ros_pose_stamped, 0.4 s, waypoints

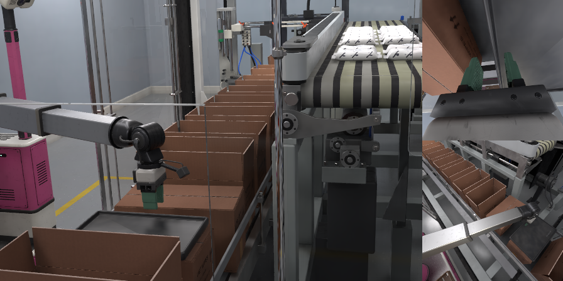R 329 1027 257, 0 0 -100, 100 2 0, 40. Camera 1658 1578 801, -93 -26 -26, -26 96 -5
pose: {position: {x: 0.3288, y: 1.0275, z: 0.2574}, orientation: {x: -0.701, y: -0.713, z: 0.000, w: 0.003}}
gripper: {position: 0.0400}

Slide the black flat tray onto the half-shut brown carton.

pose: {position: {x: 0.3341, y: 1.0276, z: 0.2542}, orientation: {x: -0.701, y: -0.713, z: -0.001, w: 0.001}}
